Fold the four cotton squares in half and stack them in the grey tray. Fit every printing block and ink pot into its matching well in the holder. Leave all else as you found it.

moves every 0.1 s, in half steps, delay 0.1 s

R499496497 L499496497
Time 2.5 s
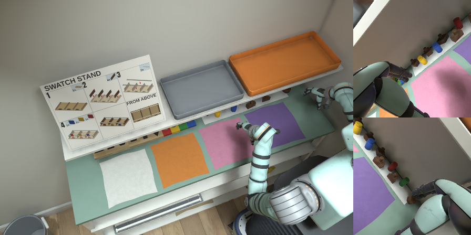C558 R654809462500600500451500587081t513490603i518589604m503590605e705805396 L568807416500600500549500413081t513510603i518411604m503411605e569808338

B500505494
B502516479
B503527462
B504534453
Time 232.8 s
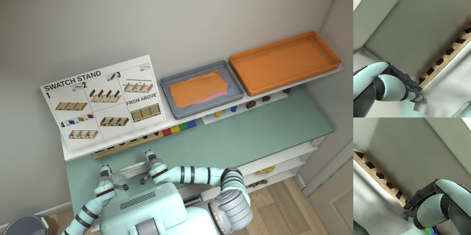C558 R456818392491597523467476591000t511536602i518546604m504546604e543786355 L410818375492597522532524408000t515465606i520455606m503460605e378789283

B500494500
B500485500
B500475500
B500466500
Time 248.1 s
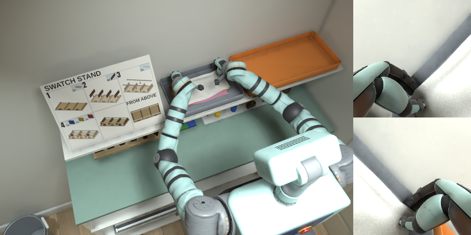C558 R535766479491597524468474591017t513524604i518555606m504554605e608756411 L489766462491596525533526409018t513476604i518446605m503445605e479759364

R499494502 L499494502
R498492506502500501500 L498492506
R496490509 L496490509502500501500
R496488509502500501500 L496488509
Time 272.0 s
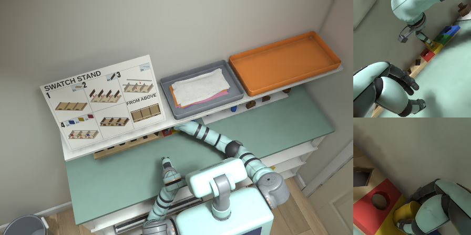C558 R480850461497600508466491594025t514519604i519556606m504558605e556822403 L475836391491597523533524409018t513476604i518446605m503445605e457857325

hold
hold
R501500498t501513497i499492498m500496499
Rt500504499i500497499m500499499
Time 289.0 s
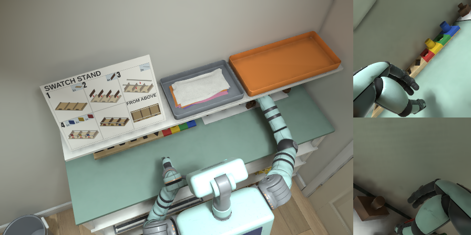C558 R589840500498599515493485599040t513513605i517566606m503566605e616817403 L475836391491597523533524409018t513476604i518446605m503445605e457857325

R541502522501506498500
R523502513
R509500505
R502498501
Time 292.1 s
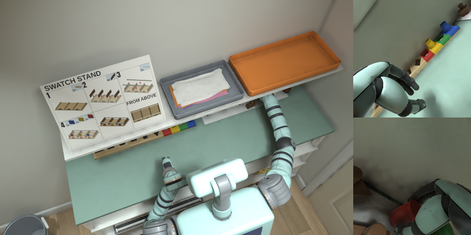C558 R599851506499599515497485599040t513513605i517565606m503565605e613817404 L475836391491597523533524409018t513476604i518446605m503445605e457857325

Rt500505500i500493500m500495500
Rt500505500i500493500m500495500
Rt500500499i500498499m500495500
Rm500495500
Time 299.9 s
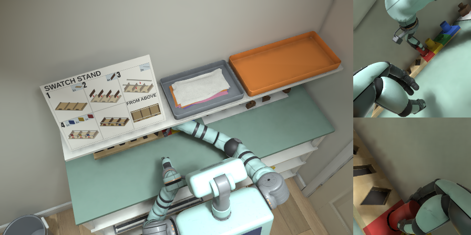C558 R469847456491599509443487581025t512519605i518557606m503557605e554819405 L475836391491597523533524409018t513476604i518446605m503445605e457857325

R503504499
R501506498
R501508498
R501508496
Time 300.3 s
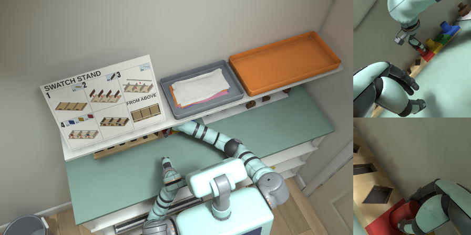C558 R469848457490599509443487581025t512519605i518557606m503557605e554820405 L475836391491597523533524409018t513476604i518446605m503445605e457857325

R501504496
R503500499
hold
hold
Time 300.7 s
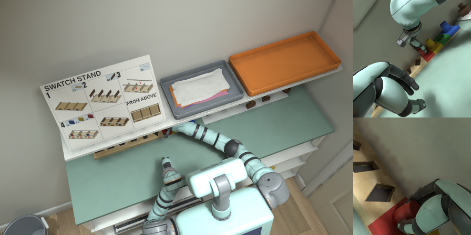C558 R469850456490599509443487581025t512519605i518557606m503557605e555820404 L475836391491597523533524409018t513476604i518446605m503445605e457857325

R501498498t503518495i499487496
hold
Rt503514497i500490497m500497499
Rt501505499i500497499m500499499
Rt500499500i500501500m500501500
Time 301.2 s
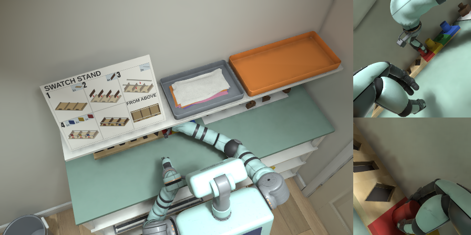C558 R469850456490599509443487581026t513519605i518557606m503557605e554820404 L475836391491597523533524409018t513476604i518446605m503445605e457857325

Rt499499500i500501500m500501500
Rt499498500i500502500m500502500
Rt500498500i500502500m500503500
Rt500495500i500507500m500506500
Rt500495499i500507499m500506500
Rt500497499
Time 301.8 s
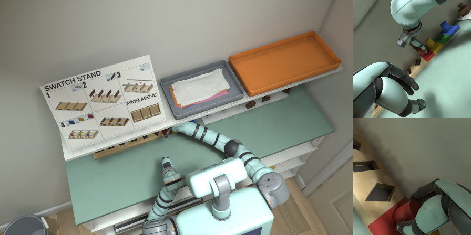C558 R469850456490599509443487581033t512515605i518561606m503561605e554820404 L475836391491597523533524409018t513476604i518446605m503445605e457857325

Ri500502500
Rt500501500
Ri499499500
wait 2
R501492498
R501486498
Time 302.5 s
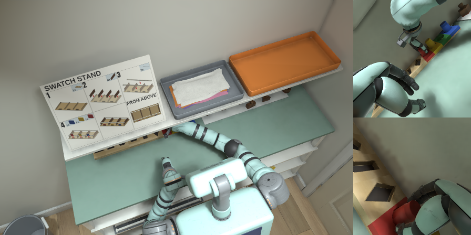C558 R469850456490599509443487581040t512513604i517565605m503565605e554820404 L475836391491597523533524409018t513476604i518446605m503445605e457857325

R501478496
R503470497
R503466497e501482509
R504468495
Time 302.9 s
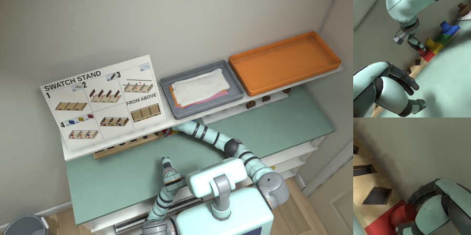C558 R469846456490599509443487581039t512513604i517565605m503565605e554819405 L475836391491597523533524409018t513476604i518446605m503445605e457857325

R513472494503502499500
R526476493503504497500
R549482500503506497500
R572488509501510498500
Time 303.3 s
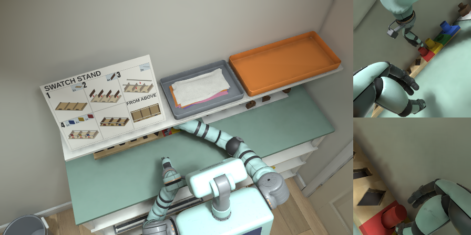C558 R472841456491599510444487582039t512513604i517565605m503565605e557818406 L475836391491597523533524409018t513476604i518446605m503445605e457857325

R585492514500514500500
R590494516500514500500
R592494518501514498500
R592494518499514497500
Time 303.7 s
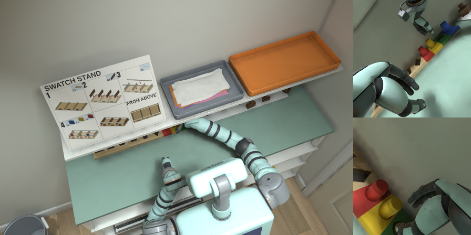C558 R490839458492599512451486586039t512513604i517565605m503565605e570823407 L475836391492597523533524409018t513476604i518446605m503445605e457857325

R592496516498514499500e566508502
R592496516500514500500
R593494519500514500500
R591494520498514499500
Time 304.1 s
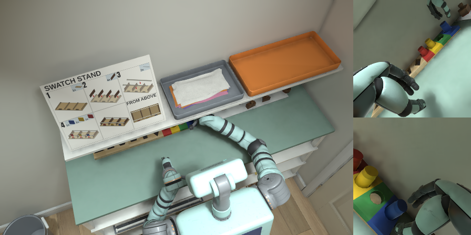C558 R510838463494599513461486591039t512513604i517565605m503565605e585826407 L475836391491597523533524409018t513476604i518446605m503445605e457857325

R589496526499514497500
R587498530501512498500
R587498531501510498500
R586498533500510500500
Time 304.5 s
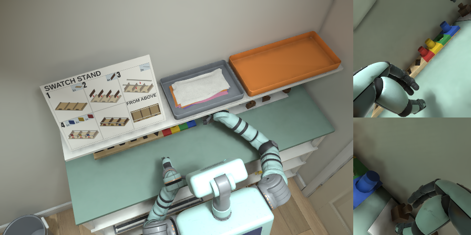C558 R530838469495599513470486594039t512513604i517565605m503565605e598826405 L475836391491597523533524409018t513476604i518446605m503445605e457857325

R586498533500510500500
R586496533501510498500
R584496533501510498500
R584498533502510501500
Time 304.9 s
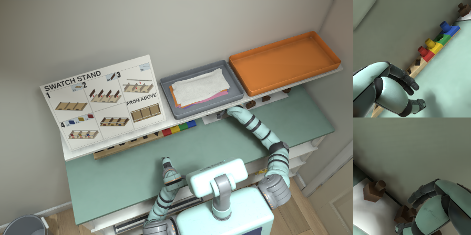C558 R549838477497599513477486596039t512513604i517565605m503565605e609824402 L475836391491597523533524409018t513476604i518446605m503445605e457857325

R586496533502510501500
R586496533501510498500
R584496533501510498500
R584498533500510500500
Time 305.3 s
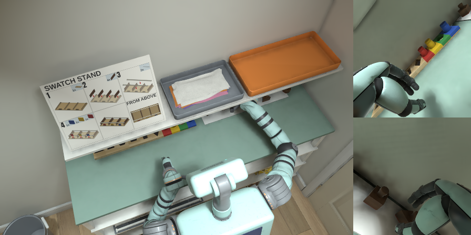C558 R569838485497599514484486598039t512513604i517565605m503565605e617821400 L475836391491597523533524409018t513476604i518446605m503445605e457857325

R584498533500510500500
R585496531503510499500
R585496531503510499500
R580496531501510498500
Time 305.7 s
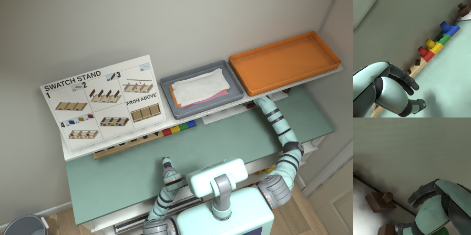C558 R588839492498599514491486599039t512513604i517565605m503565605e622817399 L475836391491597523533524409018t513476604i518446605m503445605e457857325

R558496522501508498500
R534496511
R516494504
R503494499
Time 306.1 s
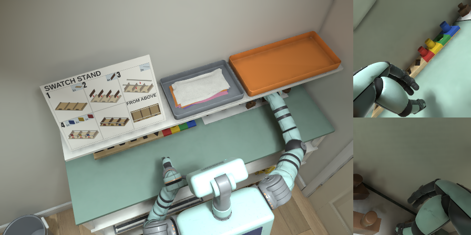C558 R601839498499599514496486599039t512513604i517565605m503565605e624814399 L475836391491597523533524409018t513476604i518446605m503445605e457857325

hold
hold
hold
hold
R495496496
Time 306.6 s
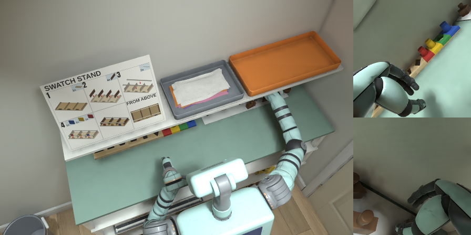C558 R602839498500599514497486599039t512513604i517565605m503565605e624814400 L475836391491597523533524409018t513476604i518446605m503445605e457857325

hold
hold
hold
B500496500
B500484500
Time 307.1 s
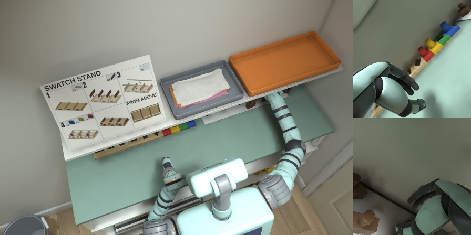C558 R601839498500599514497486599039t512513604i517565605m503565605e623814400 L475836391491597523533524409018t513476604i518446605m503445605e457857325

B500468501
B500457501
B500455501
B500461501
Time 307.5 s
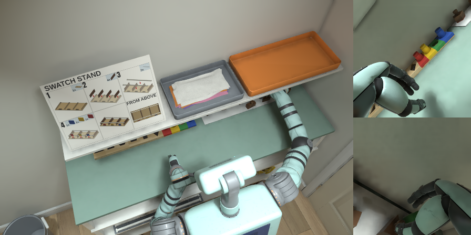C558 R612838502500599514496486599039t512513604i517565605m503565605e635814404 L486836395492597523533524409018t513476604i518446605m503445605e469857329

B500473500
hold
hold
hold
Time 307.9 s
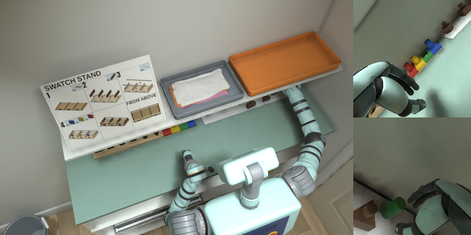C558 R625839507499599514496486599039t512513604i517565605m503565605e646814408 L499835399491597523533524409018t513476604i518446605m503445605e479857333

hold
hold
hold
hold
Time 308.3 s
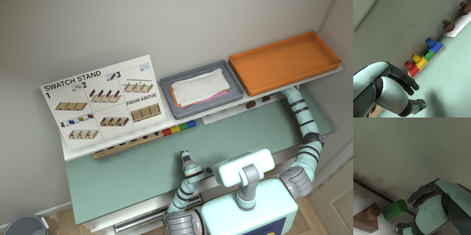C558 R624839506500599514496486599039t512513604i517565605m503565605e646814408 L498836399491597523533524409018t513476604i518446605m503445605e480857333

hold
hold
hold
R499498502
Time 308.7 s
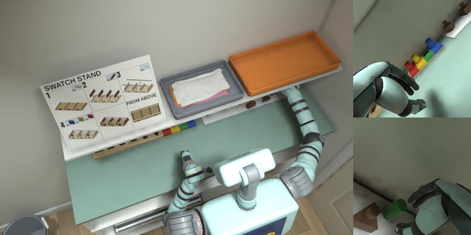C558 R623839506500599514496486599039t512513604i517565605m503565605e646814408 L498836399491597523533524409018t513476604i518446605m503445605e480857333

R497500507
R495502517
R492504525
R492508525502502501500
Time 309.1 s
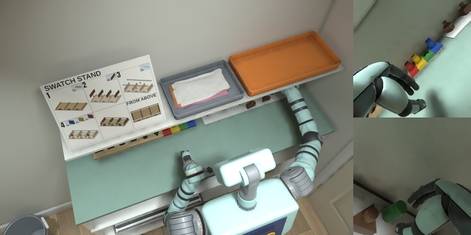C558 R623840509500599514496486599039t512513604i517565605m503565605e644814410 L498836399491597523533524409018t513476604i518446605m503445605e480857333

R494510521
R495514513
R498516506
R498516499
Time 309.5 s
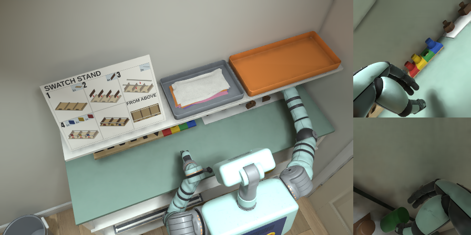C558 R622843514499599514497486599039t512513604i517565605m503565605e638813413 L498836399491597523533524409018t513476604i518446605m503445605e480857333

R499518497
R499520497
R499518497
R500512496
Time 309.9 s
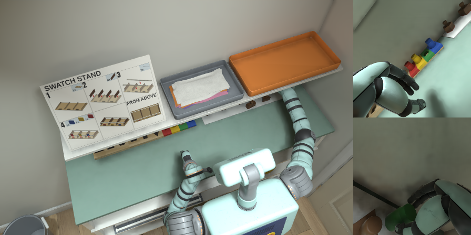C558 R622848515499599515497485599039t512513604i517565605m503565605e637815413 L498836399491597523533524409018t513476604i518446605m503445605e480857333

R500504496
R499500497
hold
hold
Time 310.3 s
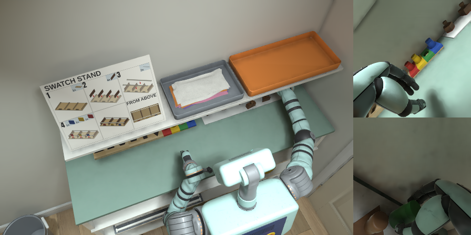C558 R622851515499599515497485599039t512513604i517565605m503565605e637816413 L498836399491597523533524409018t513476604i518446605m503445605e480857333

hold
hold
hold
R500494496
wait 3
Rt500505500i500495500m500496500
hold
Ri500495500m500496500
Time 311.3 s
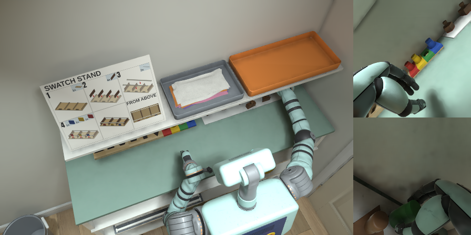C558 R622851514499599515497485599038t512514604i517564605m503565605e637816412 L498836399491597523533524409018t513476604i518446605m503445605e480857333

Rt500504500i500495500m500496500
Ri500495500m500496500
Rt500499500i501500500m500496500
Rm500496500
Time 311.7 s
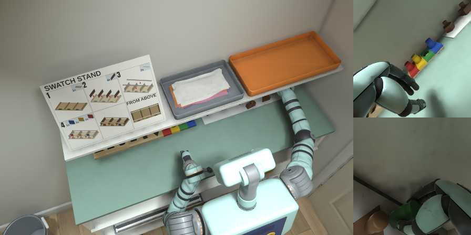C558 R622851514499599515497485599029t512518604i517559606m503559605e637816412 L498836399491597523533524409018t513476604i518446605m503445605e480857333

Rt501501500i500498499m500501500
Rt501508499i500493499m500499500
Rt501514497i499491498m500498499
Rt501510498i500493499
hold
R499494497t501509498i500493498
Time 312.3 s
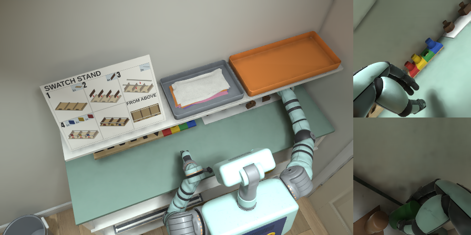C558 R622851514499599515497485599026t512519604i518558605m503558605e637816413 L498836399491597523533524409018t513476604i518446605m503445605e480857333

Rt501511498i499491498m500497499
hold
R500492496i499492498
R500488496
